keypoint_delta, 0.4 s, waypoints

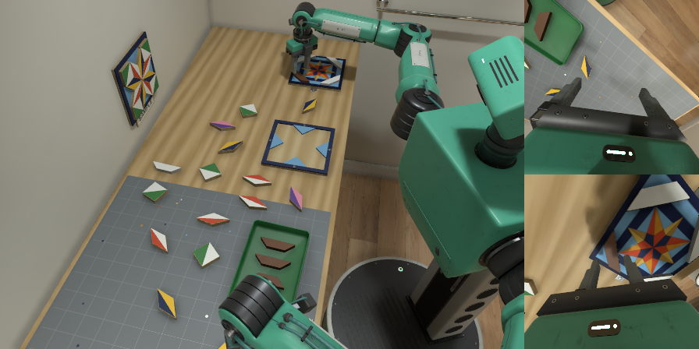R 140 917 1334, 0 100 -1, 85 0 53, 46. L -18 764 234, 0 100 0, 22 0 -97, 110. Base. Camera 975, 0 76 66, 100 1 0

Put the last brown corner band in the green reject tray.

R500532502 L500500500 B500500500
